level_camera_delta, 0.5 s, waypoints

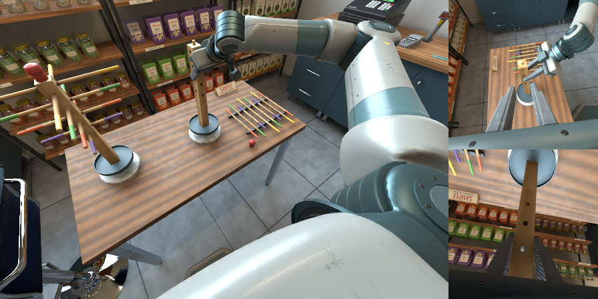R -97 333 622, -44 70 56, -79 0 -61, 36. L -234 80 533, 53 76 37, 57 0 -82, 30. Base. Camera 1421, 0 79 62, 100 0 0

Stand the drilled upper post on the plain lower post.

R500502500500500500518 L500500500 B500500500
